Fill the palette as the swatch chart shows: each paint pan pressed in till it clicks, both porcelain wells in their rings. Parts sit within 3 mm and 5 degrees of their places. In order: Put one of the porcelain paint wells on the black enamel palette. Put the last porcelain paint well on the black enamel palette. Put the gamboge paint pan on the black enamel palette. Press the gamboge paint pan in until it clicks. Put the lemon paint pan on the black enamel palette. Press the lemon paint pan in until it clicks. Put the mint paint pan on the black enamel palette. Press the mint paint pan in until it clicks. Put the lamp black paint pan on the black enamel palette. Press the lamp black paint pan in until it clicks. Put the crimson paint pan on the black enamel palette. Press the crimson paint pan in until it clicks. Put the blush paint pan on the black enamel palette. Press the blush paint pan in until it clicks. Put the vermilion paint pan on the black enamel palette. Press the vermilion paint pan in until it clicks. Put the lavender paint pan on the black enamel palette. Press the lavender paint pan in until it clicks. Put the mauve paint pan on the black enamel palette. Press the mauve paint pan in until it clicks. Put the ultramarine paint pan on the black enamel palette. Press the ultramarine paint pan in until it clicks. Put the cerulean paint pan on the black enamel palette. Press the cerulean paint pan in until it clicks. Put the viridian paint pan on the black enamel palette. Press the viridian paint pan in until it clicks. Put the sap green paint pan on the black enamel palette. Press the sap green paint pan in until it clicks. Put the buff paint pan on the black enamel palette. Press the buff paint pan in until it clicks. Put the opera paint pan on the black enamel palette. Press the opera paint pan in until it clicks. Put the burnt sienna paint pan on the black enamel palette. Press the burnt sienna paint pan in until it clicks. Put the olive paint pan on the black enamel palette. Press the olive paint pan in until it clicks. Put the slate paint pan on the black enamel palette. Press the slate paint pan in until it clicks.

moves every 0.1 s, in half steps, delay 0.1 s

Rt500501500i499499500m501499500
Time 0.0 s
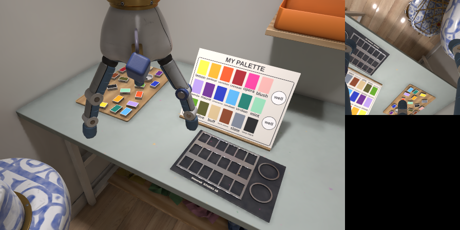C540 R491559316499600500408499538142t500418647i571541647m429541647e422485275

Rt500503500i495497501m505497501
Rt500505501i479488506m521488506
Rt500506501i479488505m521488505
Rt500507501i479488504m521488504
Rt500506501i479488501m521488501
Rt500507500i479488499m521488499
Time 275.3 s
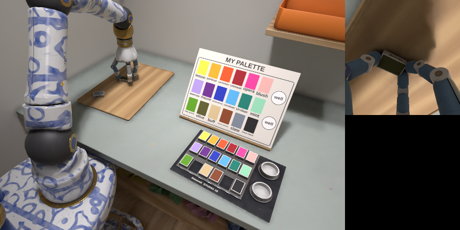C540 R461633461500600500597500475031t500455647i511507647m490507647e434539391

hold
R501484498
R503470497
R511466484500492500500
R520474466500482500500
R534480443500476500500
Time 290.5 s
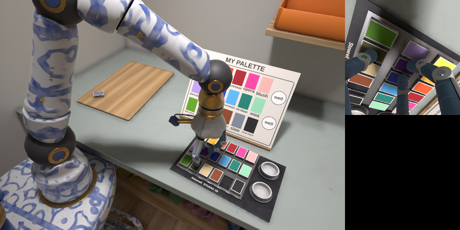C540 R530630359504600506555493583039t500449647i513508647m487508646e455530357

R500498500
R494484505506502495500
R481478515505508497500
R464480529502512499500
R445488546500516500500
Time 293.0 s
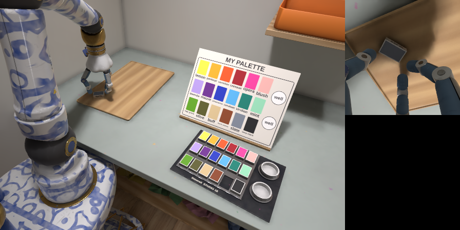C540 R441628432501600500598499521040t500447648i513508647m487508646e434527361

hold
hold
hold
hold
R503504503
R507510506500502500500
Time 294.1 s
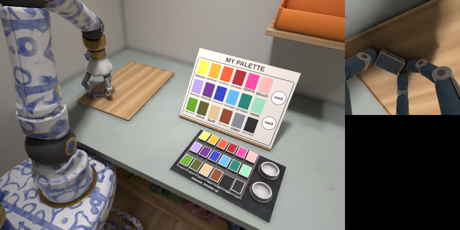C540 R441633434500600500598500519040t500447648i513508647m487508646e435528365

hold
hold
Rt500507500i498499500m502499500
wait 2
Rt500503499i498498500m502499500
Rt500503499m501498500
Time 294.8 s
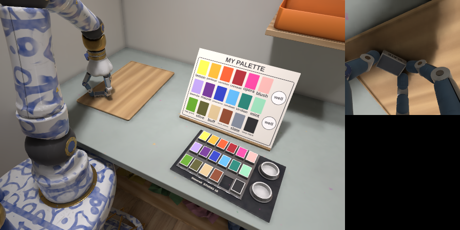C540 R441633434500600500598500519034t500453648i512507647m488507647e435528365

Rt500503499i498498499
Rt500505499i497497499m501497500
Rt500506499i497496498
Rt500507499
Rt500507499m502496499
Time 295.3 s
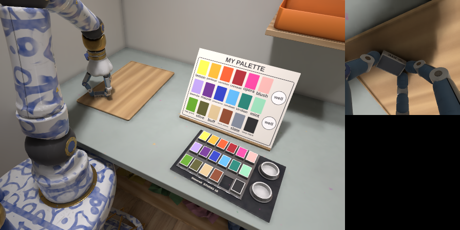C540 R441633434500600500598500519032t500454647i511507647m488507648e435528365

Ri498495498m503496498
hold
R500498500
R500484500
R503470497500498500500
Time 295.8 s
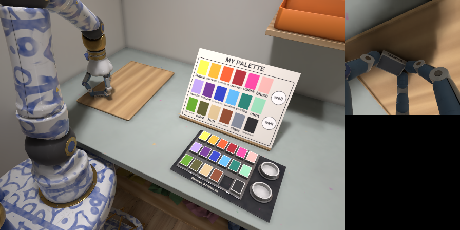C540 R441632434500600500598500519031t500454647i511506647m489506647e435528364

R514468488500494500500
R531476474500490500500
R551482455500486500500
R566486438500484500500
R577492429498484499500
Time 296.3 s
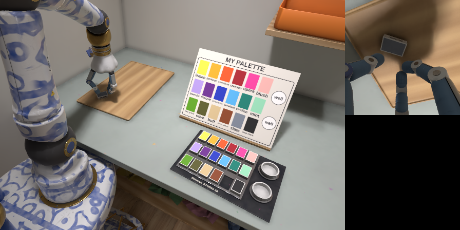C540 R451626425500600501596500529023t500461646i509502645m491503646e434526354

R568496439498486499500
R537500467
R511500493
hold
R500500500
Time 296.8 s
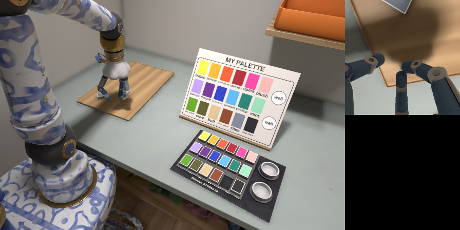C540 R460625417500600500594500535022t500461646i509502645m491503646e433526349

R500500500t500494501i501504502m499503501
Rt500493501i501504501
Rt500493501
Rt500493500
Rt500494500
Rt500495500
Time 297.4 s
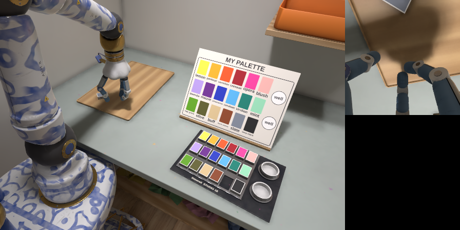C540 R460625417500600500594500535030t500453647i510506646m490506647e433526349

Rt500495499
hold
Rt500498500
hold
hold
R485500516
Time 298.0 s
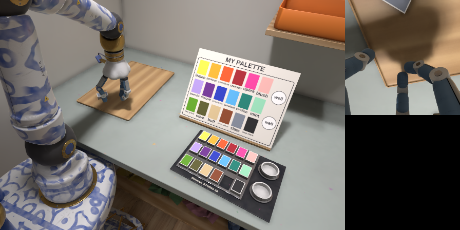C540 R460625417500600500594500535035t500446647i510506646m490506647e433526349

R466502538500498500500
R444506561
R435508570
R442512562502498501500
R460514542
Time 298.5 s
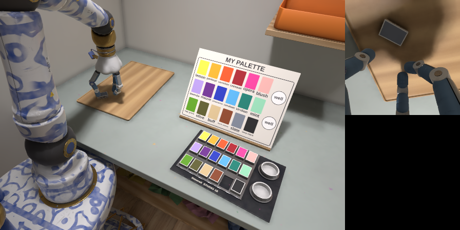C540 R448627430500600499593500536035t500446647i510506646m490506647e435527360

R481510521
R494504507
hold
hold
hold
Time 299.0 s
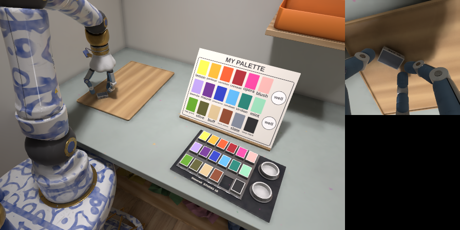C540 R444629434500600500593500537035t500446647i510506646m490506647e435527362

hold
hold
R502498501
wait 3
R501504498498498499500
R502512499498496499500
R502520499
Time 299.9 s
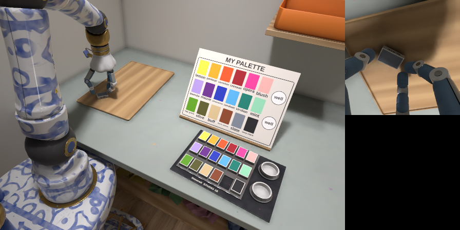C540 R445630433500600500593500538035t500446647i510506646m490506647e435528363

R501526498
R500518500
hold
hold
hold
Rt500507500
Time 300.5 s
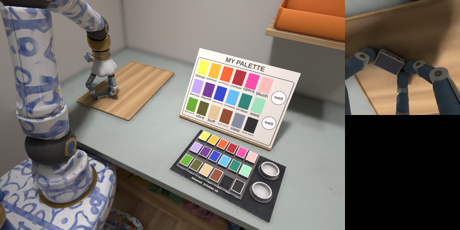C540 R445633433500600499592500538035t500446647i510506646m490506647e435528365

hold
Rt500507500
Rt500506499
Rt500507500
Ri501499501m499499500
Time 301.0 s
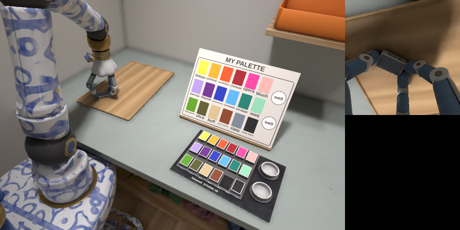C540 R445633433500600500592500538031t500454647i510507646m490507647e436528365

Rt500507499i501497500m499497499
Rt500507499i500496500
hold
Ri499496499
Rt500507499m500496500
hold
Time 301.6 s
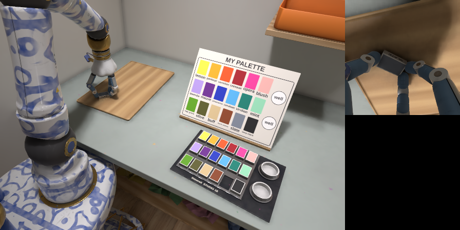C540 R445633434500600500592500538031t500455647i510507647m490507647e435528365

R500498500
R500484500
R503470497
R513468485500496500500
R529474473500492500500
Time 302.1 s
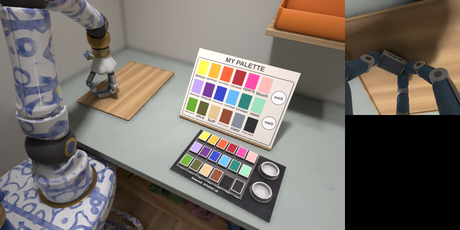C540 R445630433500600500592500538030t500455647i510507647m490507647e435528363

R549480454500490500500
R566486440500488500500
R575492431500488500500
R581496426498488499500
R584498421498486499500
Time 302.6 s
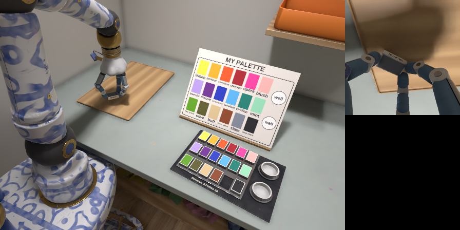C540 R461625419499600501588500548030t500455647i510507647m490507647e434526350

R584500421499486498500
R584500421499488498500
R587500419499488498500
R586500421498486499500
R586500421496486499500
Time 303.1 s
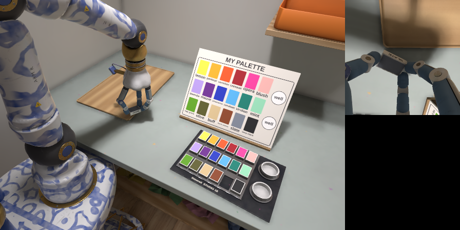C540 R480625400499600501582500557030t500455647i510507647m490507647e433526344

R586500421497488497500
R587500419497488497500
R584500421499486498500
R584500421499486498500
R587498419499488498500
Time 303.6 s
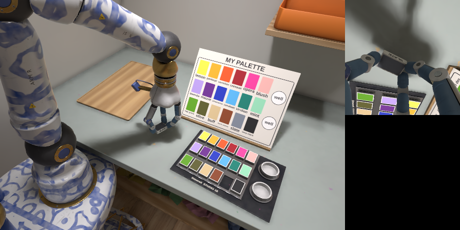C540 R502625380499600501574500567030t500455647i510507647m490507647e438526346

R586500421496488499500
R586500421496486499500
R586500421499486498500
R584500421499488498500
R584504421498488499500
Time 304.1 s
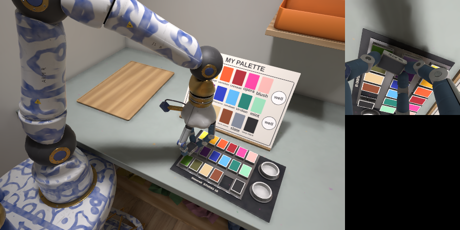C540 R524625359499600501566500575030t500455647i510507647m490507647e451528354

R577508429496488499500
R569510437499486498500
R552514453499488498500
R536514469499492498500
R519510485
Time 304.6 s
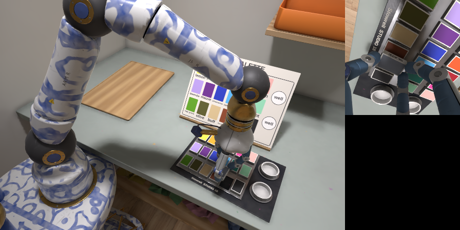C540 R543628341499600500556500583030t500455647i510507647m490507647e470536357

hold
hold
hold
R500508500
R501514502500498500500
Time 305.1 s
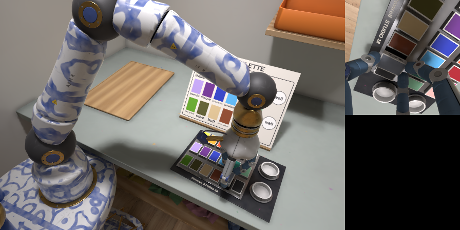C540 R545628339500600500555500583030t500455647i510507647m490507647e471536357

R501516502
R500516500
R500512500
R500508500
R500504500
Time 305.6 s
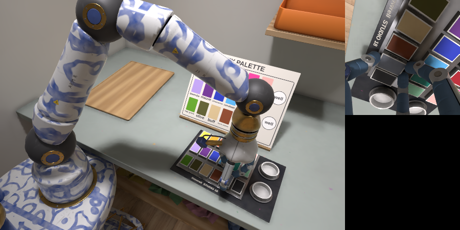C540 R545632340500600500555500584030t500455647i510507647m490507647e472537357

hold
hold
Rt500493500i502501500m498501500
hold
Rt500493500
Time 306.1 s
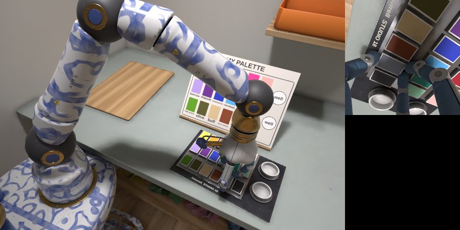C540 R545633340500600500555500584035t500450647i511508647m489508647e473537357

Rt500495500i502501500
Rt500498500i501500500
hold
Rt500501500i499500500
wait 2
R500498500
R501494502
R501486502i501500500
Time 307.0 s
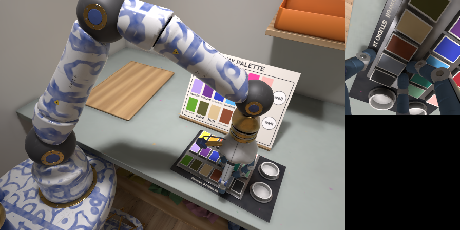C540 R545633340500600500555500584038t500447647i511508647m488508647e473537357

R503478505
R510478516505500497500i502500500m499500500
R517482526510500495500
R519492527512500493500
R516498524511500491500
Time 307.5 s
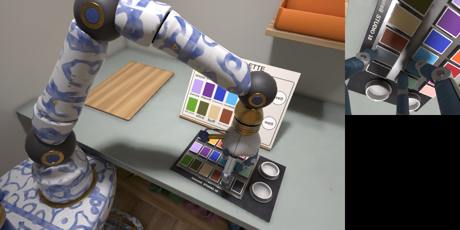C540 R548628344503600504555495584039t500447647i513508647m487508647e472537356

R511508514508500494500
R503516505
R500520500
R500518500t500501500
R501518502m500500499
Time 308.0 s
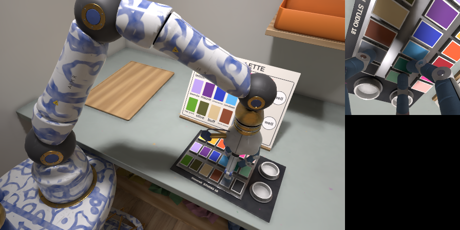C540 R550630346506600508555490583039t500448646i513508647m487508647e473537356

Rt500499501
Rt500498502
hold
R500512500t500497502
R500500500
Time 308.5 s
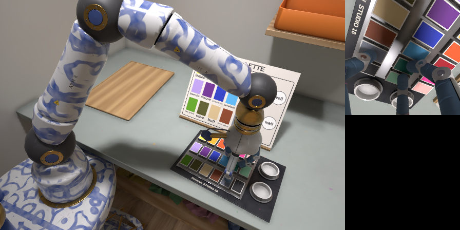C540 R550630346505600507555492583039t500448647i513508647m487508646e473537357

R499482502505500497500t500496501
R493466504502500499500t500496500
R486454506500500500500t500500499
R480438513498500501500t500502499
R472420517495500503500t500503499
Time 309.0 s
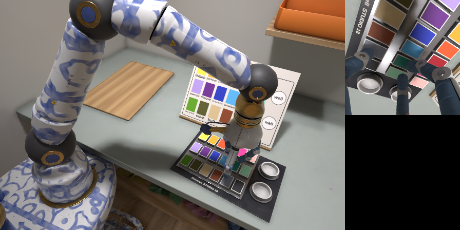C540 R548622347505600507555492583041t500445647i513508647m487508646e467534356

R465404519494500505500
R465400519494500505500
R467406519494500505500
R470416518494500505500
R478436512496500505500
